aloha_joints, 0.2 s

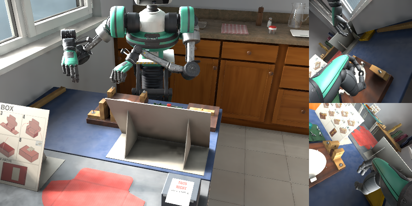R joints 16 48 18 117 57 -92 -1, 470 -379 966, 0 0 -100, 98 21 0, 27, tips 15 26 124, 24 68 125, 6 68 125, -10 40 66, -22 39 59. L joints 43 6 -79 120 2 -81 46, 306 -193 865, 17 -15 -97, -70 68 -23, 7, tips 18 -31 106, 18 -62 108, 7 -44 65, -10 -42 58, -22 -41 52. Torso joints 234. Base. Camera 1833 27 1542, -89 -1 -46, -1 100 0
[0.753, 0.113, -1.382, 2.091, 0.030, -1.417, 0.807, 0.07, 0.018, -0.031, 0.106, 0.018, -0.062, 0.108, 0.007, -0.044, 0.065, -0.010, -0.042, 0.058, -0.022, -0.041, 0.052, 0.288, 0.836, 0.311, 2.042, 1.001, -1.605, -0.011, 0.28, 0.015, 0.026, 0.124, 0.024, 0.068, 0.125, 0.006, 0.068, 0.125, -0.010, 0.040, 0.066, -0.022, 0.039, 0.059, 0.234, 0.000, 0.000, 0.000]

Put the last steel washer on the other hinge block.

[0.779, 0.117, -1.426, 2.049, 0.143, -1.216, 0.684, 0.00, 0.018, -0.033, 0.105, 0.019, -0.057, 0.106, 0.007, -0.044, 0.065, -0.010, -0.042, 0.058, -0.021, -0.041, 0.053, 0.289, 0.836, 0.310, 2.042, 1.001, -1.605, -0.011, 0.28, 0.015, 0.026, 0.124, 0.024, 0.067, 0.125, 0.006, 0.068, 0.125, -0.010, 0.040, 0.066, -0.021, 0.039, 0.059, 0.233, 0.000, 0.000, 0.001]
